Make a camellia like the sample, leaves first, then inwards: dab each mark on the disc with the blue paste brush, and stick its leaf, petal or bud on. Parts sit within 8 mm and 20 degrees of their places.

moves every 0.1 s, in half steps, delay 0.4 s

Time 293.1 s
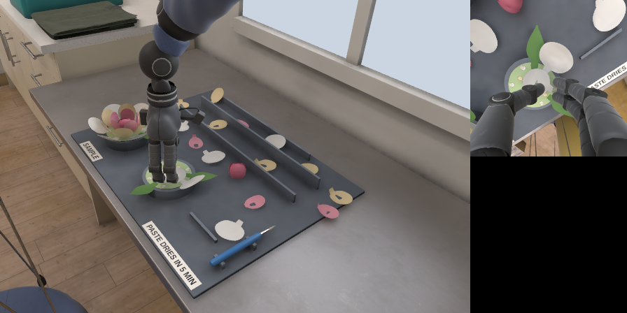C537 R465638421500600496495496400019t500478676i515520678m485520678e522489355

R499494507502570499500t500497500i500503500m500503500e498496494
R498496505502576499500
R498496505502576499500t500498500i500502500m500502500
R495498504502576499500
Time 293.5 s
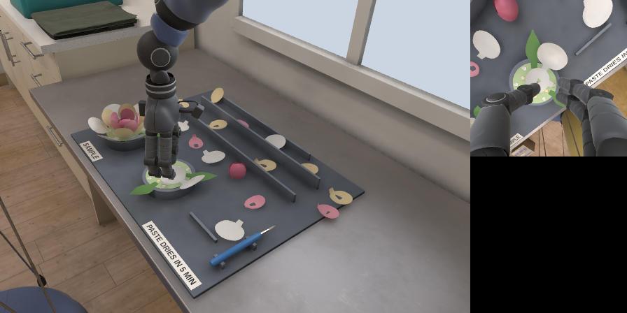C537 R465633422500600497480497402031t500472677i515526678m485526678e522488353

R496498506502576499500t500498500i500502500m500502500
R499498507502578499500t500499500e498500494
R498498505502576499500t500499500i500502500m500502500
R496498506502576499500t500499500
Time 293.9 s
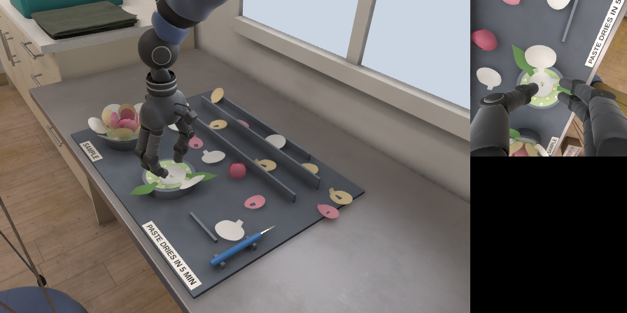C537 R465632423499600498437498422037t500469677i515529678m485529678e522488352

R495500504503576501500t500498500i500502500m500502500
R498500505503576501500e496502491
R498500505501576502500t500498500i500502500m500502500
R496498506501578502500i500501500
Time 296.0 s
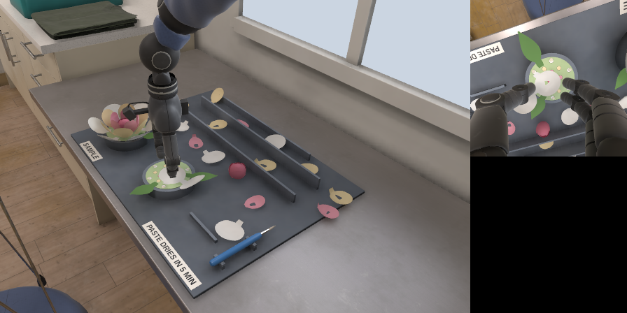C537 R465635428499600503471496596048t500464677i515535678m485535679e521491350

R497518499
R497514499
R498508501
R497504499
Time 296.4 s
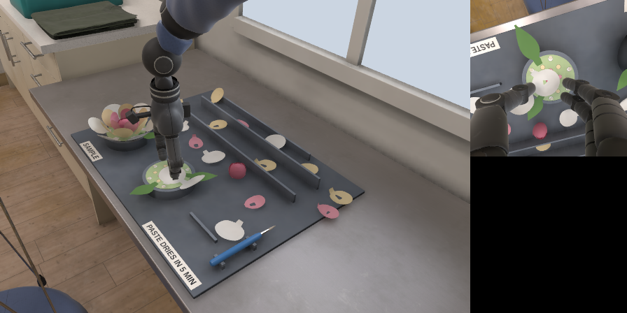C537 R466638429499600504468496595048t500464677i515535678m485535679e521493352

R497502499
Rt500504500i500496500m500495500
Rt500505500i500495500m500494500
Ri500495500m500494500
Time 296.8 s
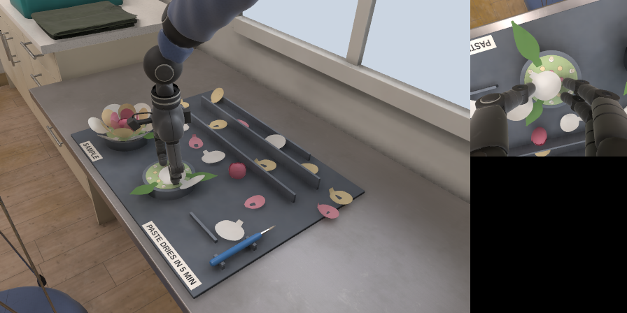C537 R466641429499600504467496594048t500464677i515535678m485535679e521494353

Rt500505500i500495500m500495500
Rt500505500i500496500
Rt500503499i500498499m500497499
Rt500504499i500497499m500496499
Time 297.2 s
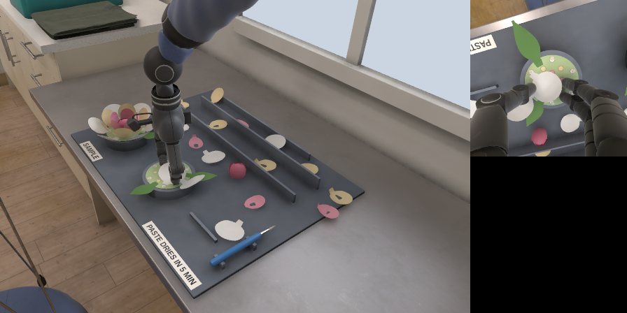C537 R466642429499600503467497594045t500465677i515533678m485532679e521495353

Rt500504499i500497499m500496499
R496498500
R496496500
R496492500i500498500m500498500
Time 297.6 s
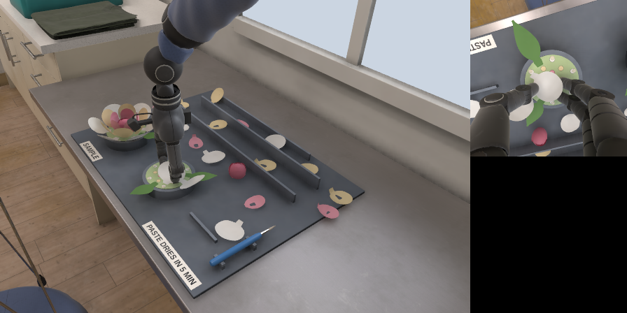C537 R466642429499600503467497594034t500471676i515527678m485526678e521495353

R497488499t500501500
R497484499t500501500
R497476499t500502501i500497501m500496501
R498474501t500502501e502484488
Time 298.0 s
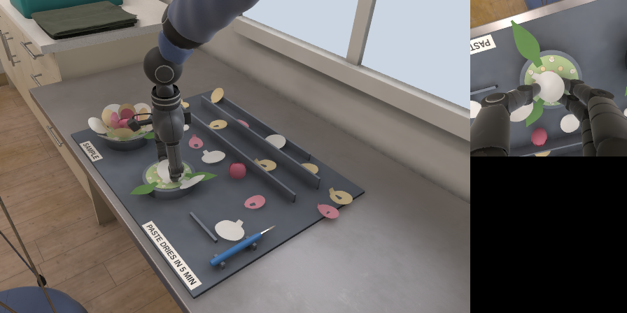C537 R466642429499600504467496594027t500474675i515525677m485523677e521495353

Rt500503501i500497501m500496500e502488495
Rt500504500i500495500m500494499
Rt500504500i500495500m500494500
Rt500504500i500495500
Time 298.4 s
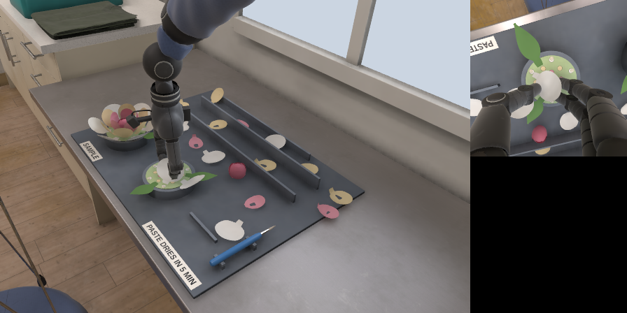C537 R466640429499600504467496594025t500475675i515523677m485521678e521493351

Rt500504500i500495500m500496500
Rt500504500i500495500m500495500
Rt500504500i500495500m500495500
Rt500504500i500495500m500495500
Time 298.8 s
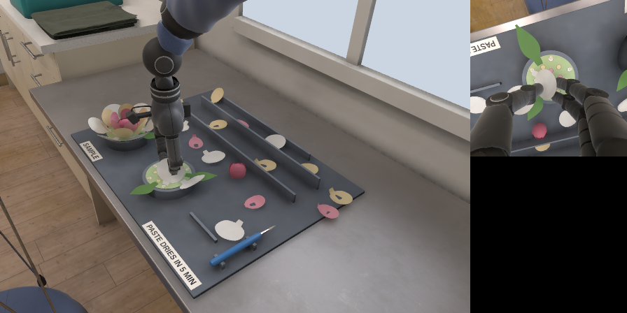C537 R466637429499600504467496594014t500479676i515518678m485515678e521492351

Rt500504500i500495500
Rt500501499i500499499m500499499
R494500500490500496500t500503498i500498498m500497498e505514533
R492504501473500492500
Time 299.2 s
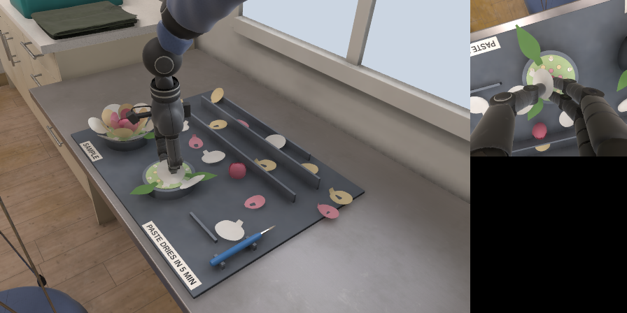C537 R466637429499600504467496594004t500484676i515513678m485510678e521492352

R489508505462500487500i500497499m500497499
R492508507460500486500i500498500
R493508505457500485500
R494506502462500485500
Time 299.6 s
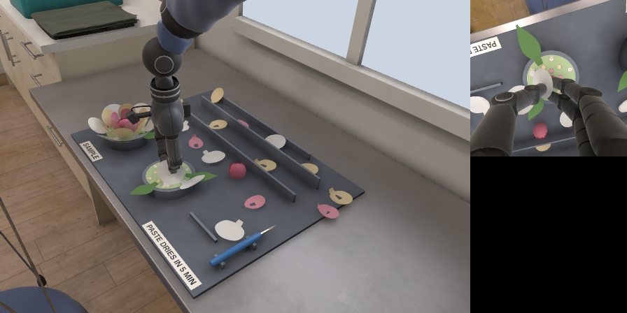C537 R466637429500600501467499594001t500486676i515510678m485508678e521493354

R496502500477500490500e488516598
hold
hold
Re500494506
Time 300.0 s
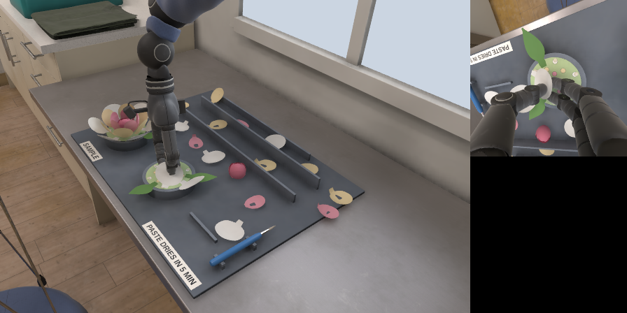C537 R465639429508596475468527591000t500486675i515510678m485507678e522501386

R497496499
R498494501e502484510
R498494496e503478512
R500490496e501480508
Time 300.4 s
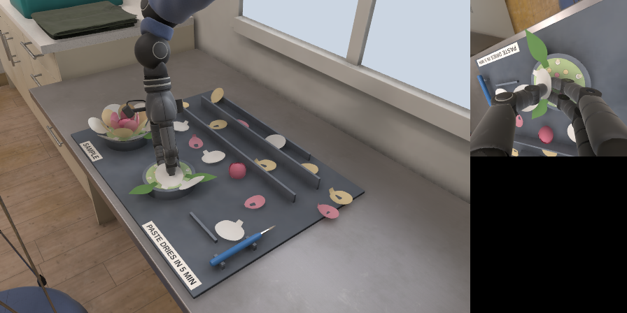C537 R465640429512593465470537588000t500486675i515509678m485507678e521503398

R500490494
R499490492
R499492492t500502500
R500490494
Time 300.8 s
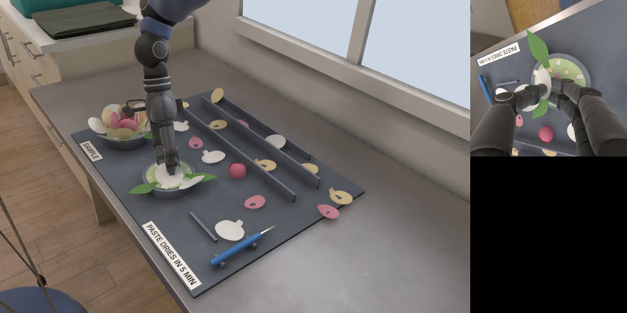C537 R465639429512593465470537588000t500487675i515509678m485506677e521499401

R500490494
R500488494
R498486494i500498499
R498482496t500502499
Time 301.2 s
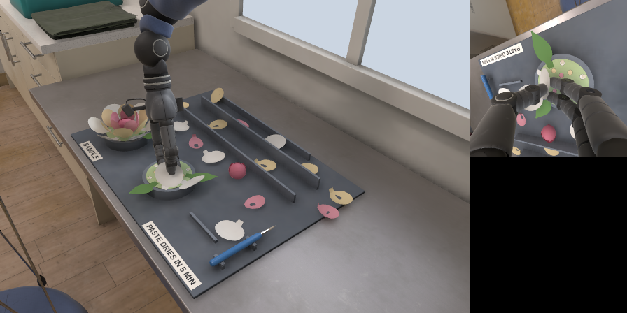C537 R465638427512593465470537588000t500487675i515509678m485506677e522497400

R497476499e503480501
R498476501e502476506
R498484501i500499500m500498500e502482504
R497492499e501492497
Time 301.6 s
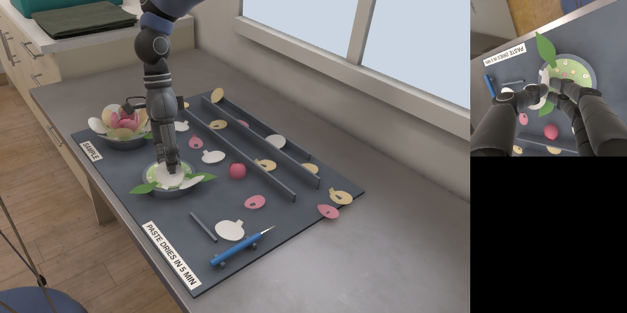C537 R466636426512593465470537588000t500487676i515509678m485506677e522496398

Re500498496
Rm500498499
R501498502498504501500
R508494510496520500500
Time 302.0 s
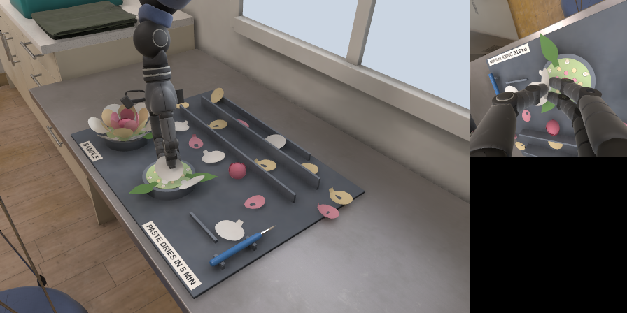C537 R466632426512593465470537588000t500488676i515509677m485506678e523492399

R520492518491538499500i500498499
R531498524487554499500e502492499
R539502527482564499500e500478522
R542506528479566496500e498486531
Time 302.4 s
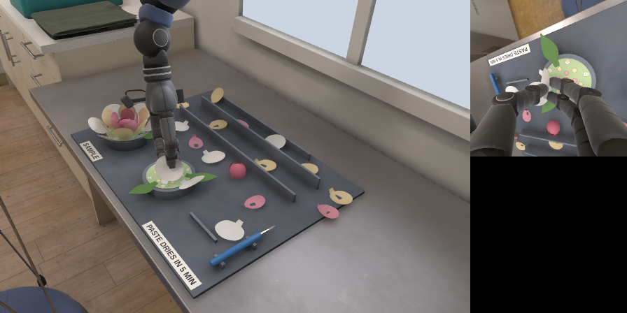C537 R466632426512593465470537588000t500487676i515509678m485506678e523492399

R541506533475566493500e493500542
R539510527470564491500e488502561
R538510530469560489500e485508564
R535510527471552488500e482514568
